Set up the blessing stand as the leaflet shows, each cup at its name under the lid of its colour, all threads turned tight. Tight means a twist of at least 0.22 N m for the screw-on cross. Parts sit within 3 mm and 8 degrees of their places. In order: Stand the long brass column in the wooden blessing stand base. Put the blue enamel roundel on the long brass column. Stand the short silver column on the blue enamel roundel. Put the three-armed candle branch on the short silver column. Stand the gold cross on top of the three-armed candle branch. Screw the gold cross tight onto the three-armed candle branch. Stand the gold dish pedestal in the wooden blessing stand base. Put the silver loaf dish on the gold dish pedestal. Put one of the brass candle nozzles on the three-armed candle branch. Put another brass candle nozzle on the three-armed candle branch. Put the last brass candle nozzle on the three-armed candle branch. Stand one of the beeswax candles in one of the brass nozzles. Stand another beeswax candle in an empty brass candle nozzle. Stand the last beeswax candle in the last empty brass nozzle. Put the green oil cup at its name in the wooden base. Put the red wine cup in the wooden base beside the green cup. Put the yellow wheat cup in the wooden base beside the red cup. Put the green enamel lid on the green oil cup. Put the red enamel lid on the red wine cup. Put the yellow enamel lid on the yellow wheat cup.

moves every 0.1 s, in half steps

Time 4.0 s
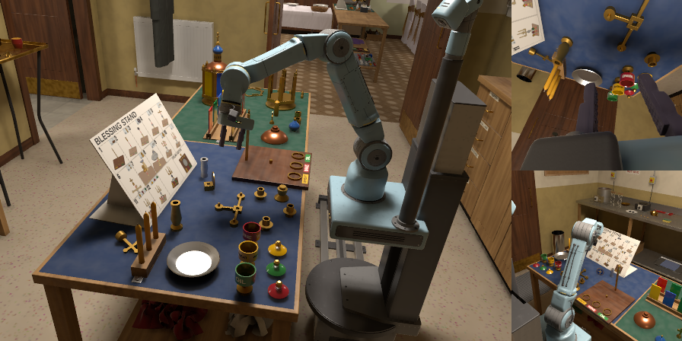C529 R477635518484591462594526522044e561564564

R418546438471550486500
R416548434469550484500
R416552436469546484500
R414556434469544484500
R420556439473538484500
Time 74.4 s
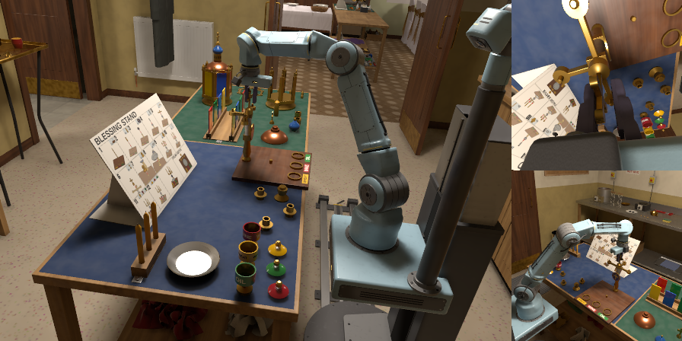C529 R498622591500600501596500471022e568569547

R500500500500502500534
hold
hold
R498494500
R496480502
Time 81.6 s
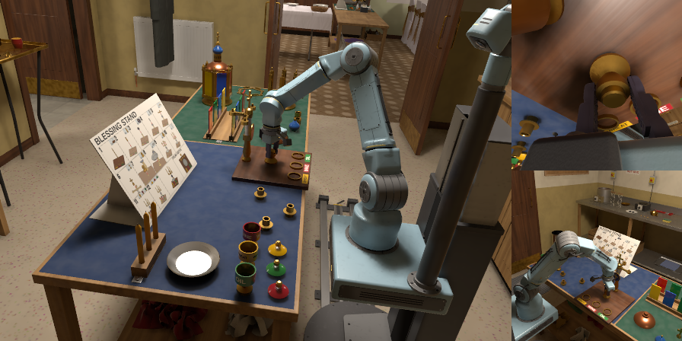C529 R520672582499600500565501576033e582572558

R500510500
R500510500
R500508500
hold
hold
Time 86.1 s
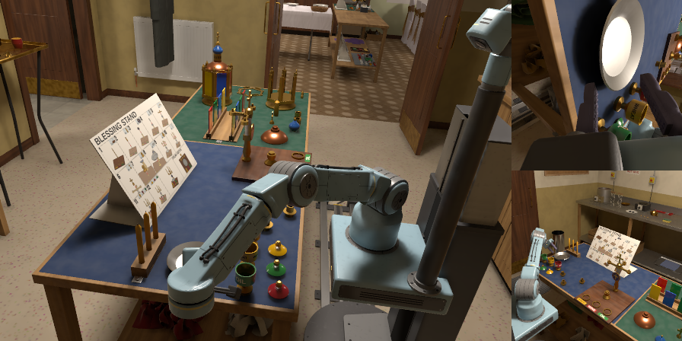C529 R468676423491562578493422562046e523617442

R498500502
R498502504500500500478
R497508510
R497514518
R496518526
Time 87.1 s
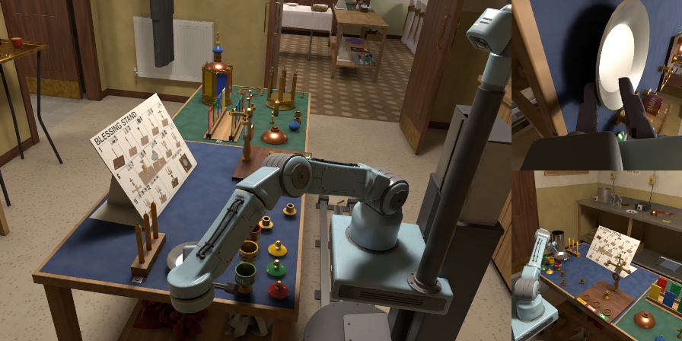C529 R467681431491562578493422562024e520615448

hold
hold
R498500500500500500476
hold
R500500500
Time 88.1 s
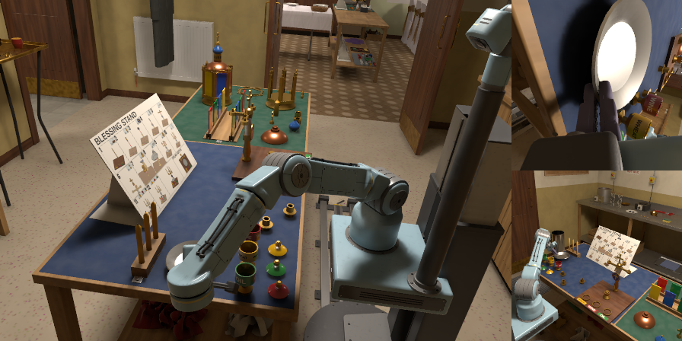C529 R467680431491563577493422562003e520615448

R503458514
R510436535
R518422555e514422555
R531424574500504500500
R540430589500506500500
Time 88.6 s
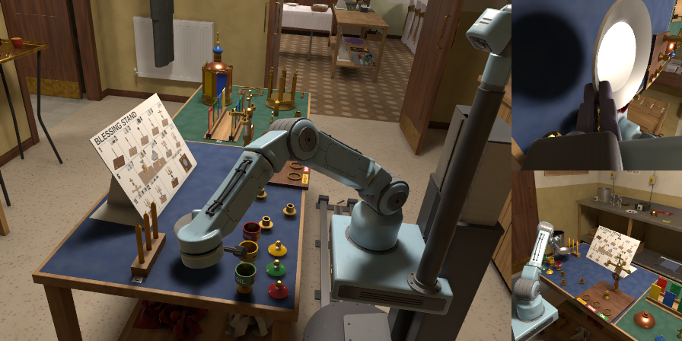C529 R472662445492563577494423563003e523598460

R550442597500506500500
R554452600502506500500
R553462604502508498500e539432581
R555468606500508498500e543438581
R555474606500508500500e547444573
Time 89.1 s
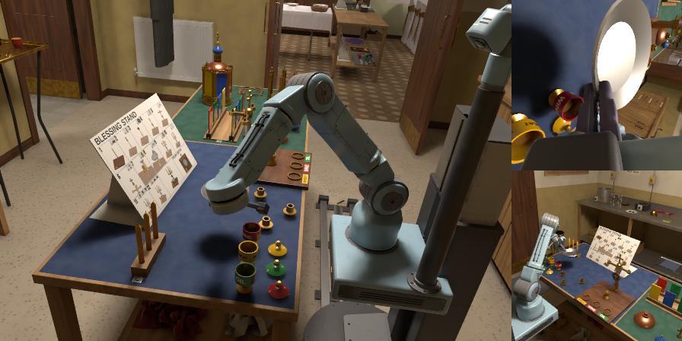C529 R486651473497564577498423564003e534577483

R559478606502510500500e554448568
R557484606502510500500
R555490608502508500500
R555492608502508498500
R555494610502510498500
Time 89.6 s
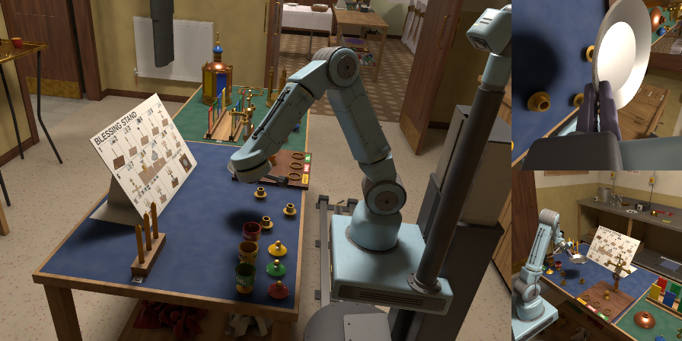C529 R502648503503564577503423564003e550564499

R551498610502510500500
R551502612502510500500e554476538
R549506611502508500500e546482535
R545508611502508500500
R543512611502508500500
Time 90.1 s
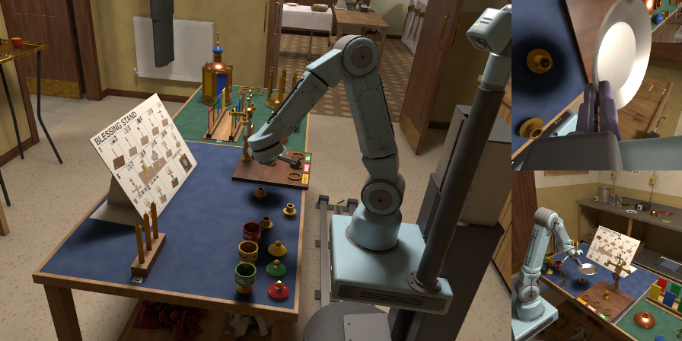C529 R515650533510564576508423564003e564558508

R539518613502508498500
R530522616502506498500
R522526616502506500500
R509532607
R498534594504502500500e472524556
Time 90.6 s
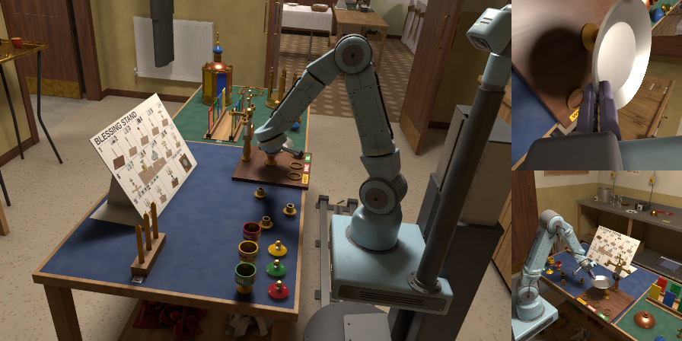C529 R522658564514564575511423563003e565559519

R487530569
R485522545
R489512521502500500500
hold
hold
hold
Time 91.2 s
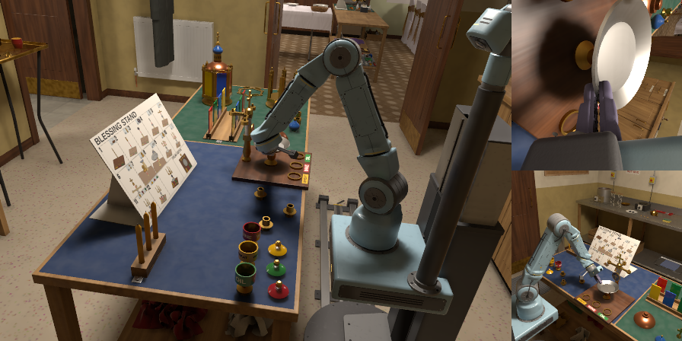C529 R520662572514564576511423562003e560563526

hold
hold
R500502500500500502500
R502506502498500506500
R502508502495500508500
R502508502
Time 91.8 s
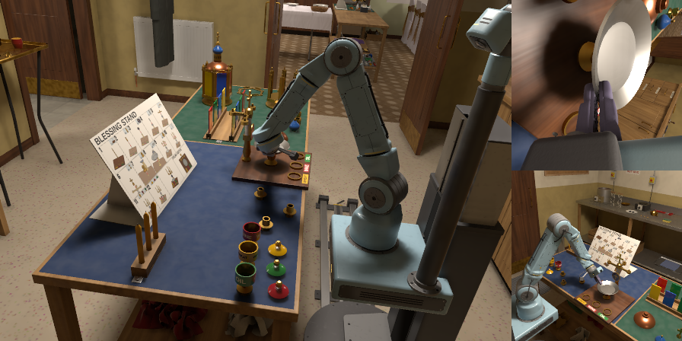C529 R520663572511566574515425565003e561563527

R500510500
R500512500502500500500
R500512500
R500510500
R500504500
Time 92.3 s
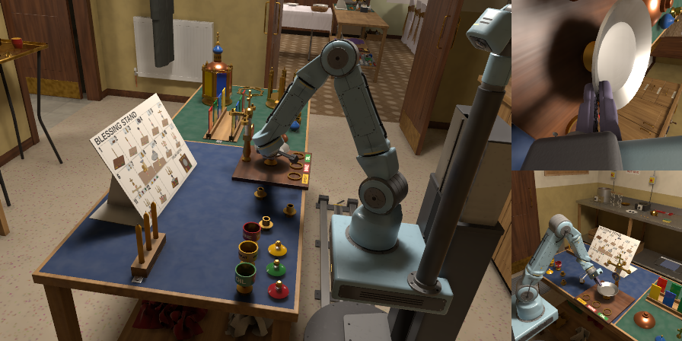C529 R520666572511566575515425564003e559564528

hold
hold
R500500500502500500500
hold
R500498500500500500500
hold
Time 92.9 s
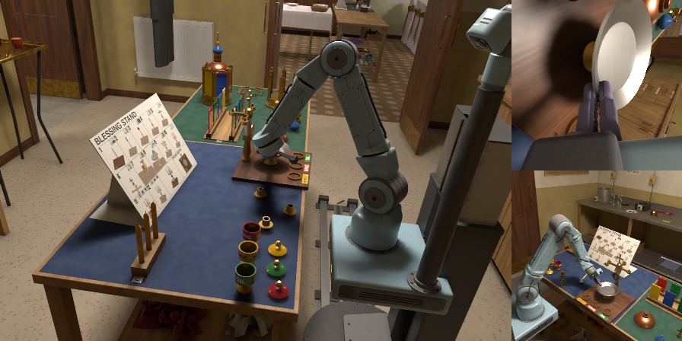C529 R520666572511565575515424564003e559564528

R500500500500500500533
R500500500500500500500
hold
hold
hold
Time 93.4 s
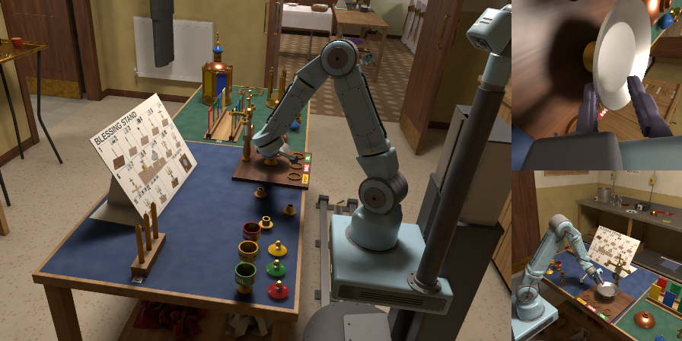C529 R520666572511565575515424564039e559564528

hold
R500500498
R497494486498500500500
R494486470
R491480449490500501500
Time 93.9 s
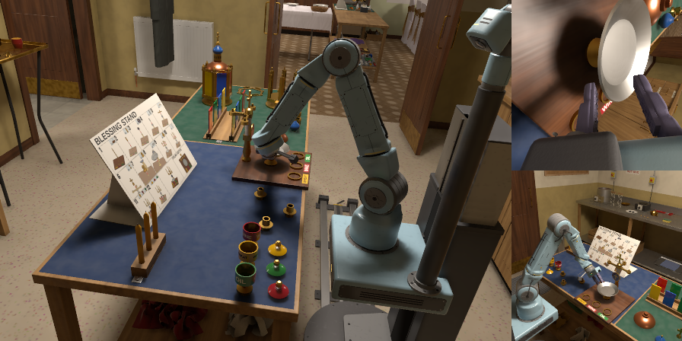C529 R519664567511567574515426565039e560563526

R488482435478500503500
R483492419462498503500
R480506408445498506500
R480516406439498508500
R480520408437496508500e522498526
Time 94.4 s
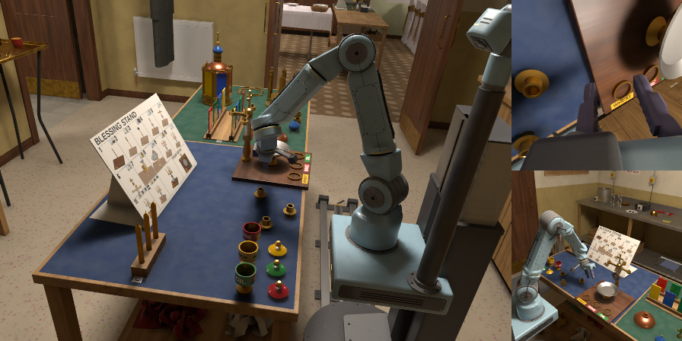C529 R515664547507589545517455588039e568559522

R478524410439496508500
R481524419443496508500
R484526433455496507500
R489526451468498504500
R494516474484500501500
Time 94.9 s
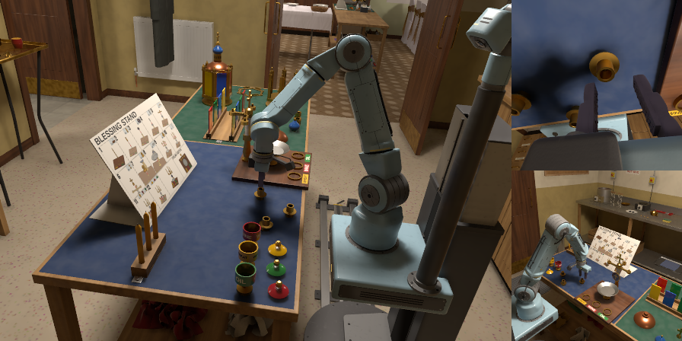C529 R510671526500600501515499599039e568562532

R497506492
hold
hold
R500520500
R500538500
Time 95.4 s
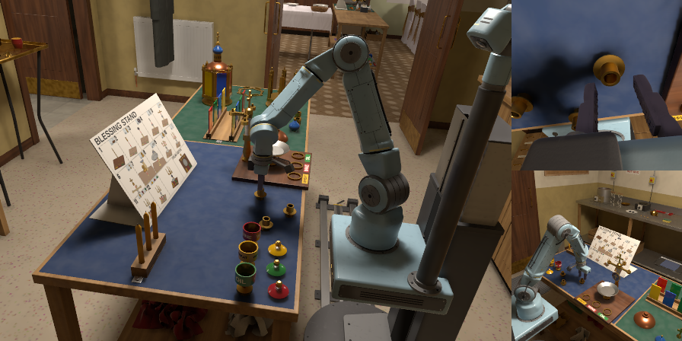C529 R510674526500600500516500599039e567563533

R500540504
R503530508
R502518506
R500506502
hold
hold
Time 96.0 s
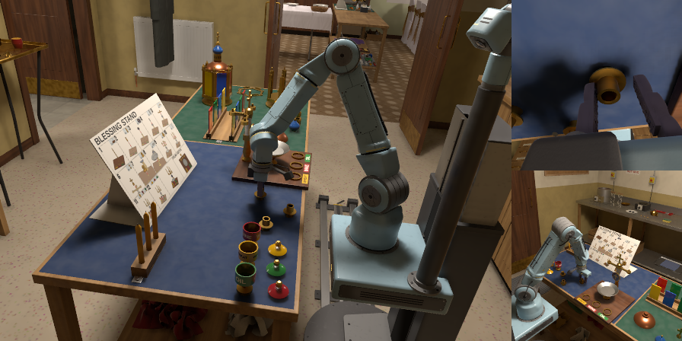C529 R511680527500600500516500599039e562566536

R500500500500500500474
hold
hold
hold
hold
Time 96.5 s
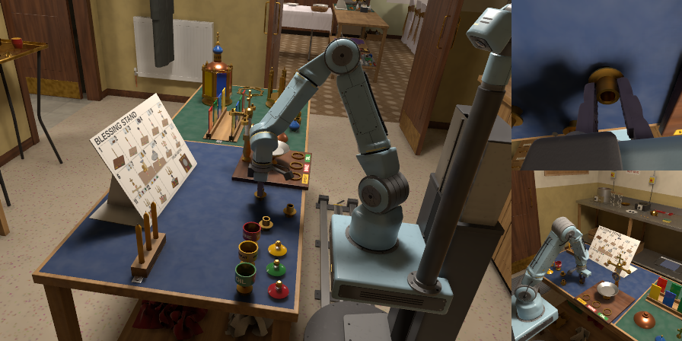C529 R511680527500600500516500599022e562566536

hold
R498498500
R492482501
R484464505
R467440514e522492501
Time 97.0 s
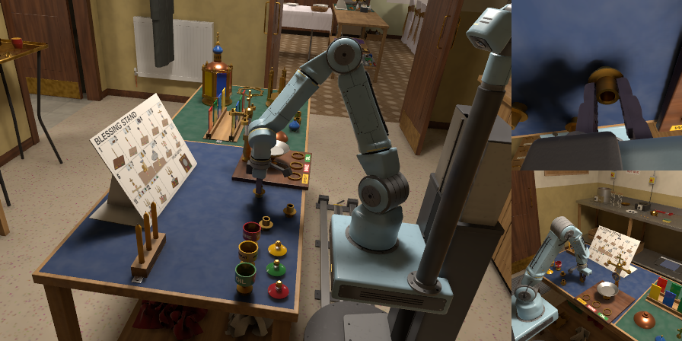C529 R509676528500600500516500599021e564565535

R450422525
R445410538
R449406547
R454404557500502502500
R456404563
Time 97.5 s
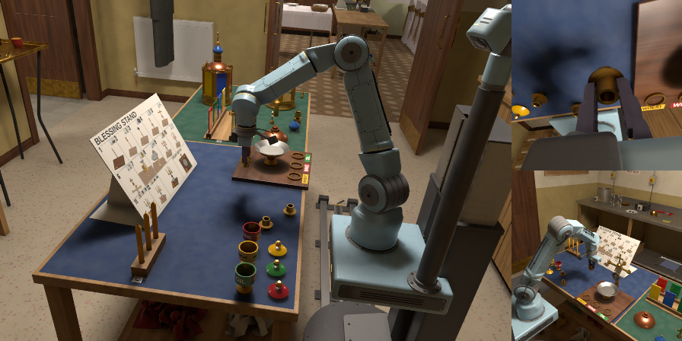C529 R495652539500600500516500599021e568563535

R459406569500502500500
R463410576e488516525
R468414586
R472422594500502500500
R475436599
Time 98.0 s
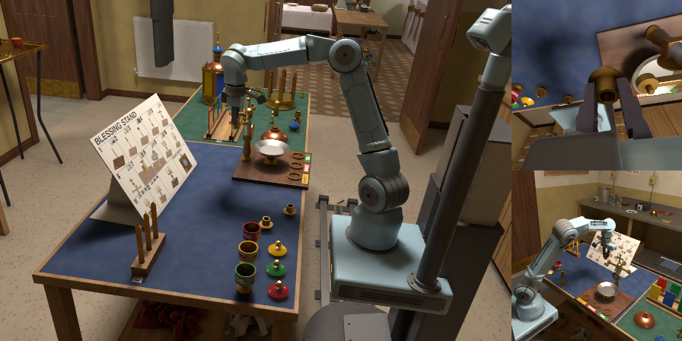C529 R486627560500600500518500598021e565567541

R481450605
R489474609
R495496606500502500500
R498510584
R500514554
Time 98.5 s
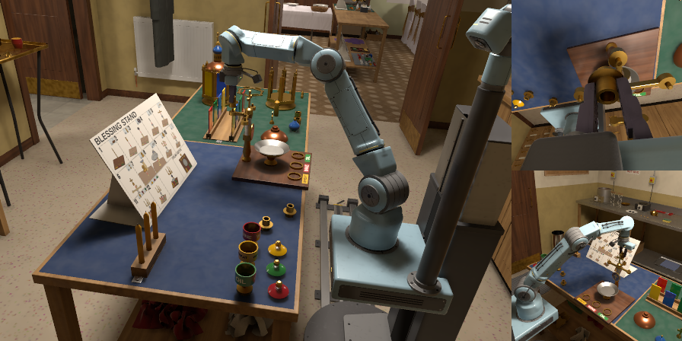C529 R483621587500600500519500598021e557577551

R502508526
R501504508
hold
hold
hold
R500504500
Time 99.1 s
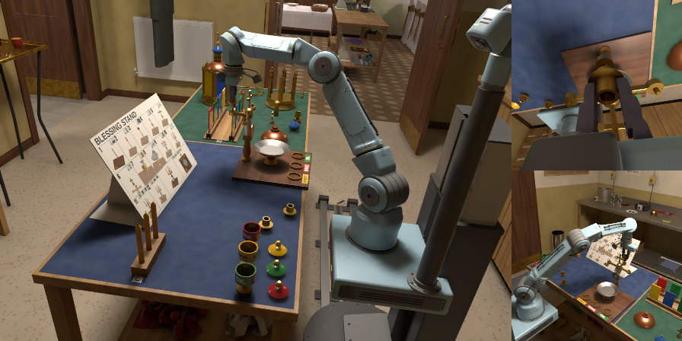C529 R483622590500600500519500598021e556579553

R498510500500500498500
R498512500
R498512500
R500510500
R500510500e505502508
